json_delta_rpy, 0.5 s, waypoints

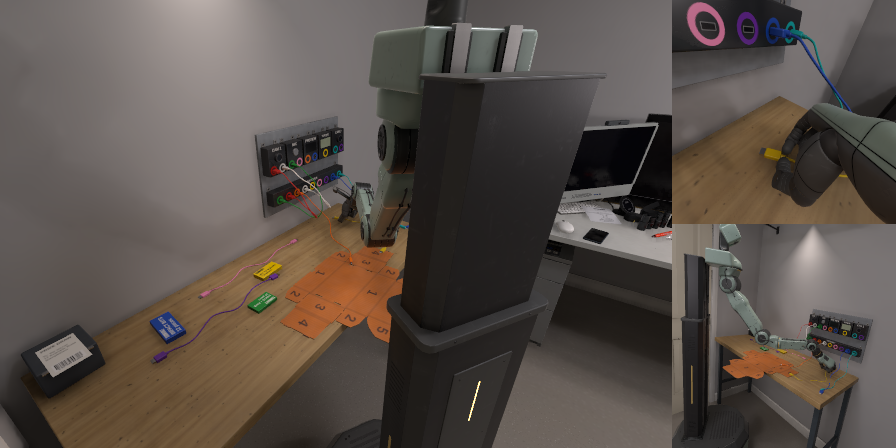R 815 -176 17, 29 34 -89, 77 -64 0, 0, tips 23 42 128, 24 69 131, 8 52 78, -14 50 69. Base. Camera -448 383 689, 82 -35 -45, -39 -92 0

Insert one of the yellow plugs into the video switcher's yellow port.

{"arm": {"position": {"x": -66.0, "y": -32.1, "z": 75.8}, "rotation": {"roll": 0.4, "pitch": -0.1, "yaw": -19.1}, "thumb": {"thumb_x": 0.4, "thumb_y": 11.1, "thumb_z": -4.8}, "index": {"index_x": 1.9, "index_y": -11.0, "index_z": -5.9}, "middle": {"middle_x": 0.0, "middle_y": 2.0, "middle_z": -2.0}, "ring": {"ring_x": 0.0, "ring_y": 0.6, "ring_z": -1.4}}}
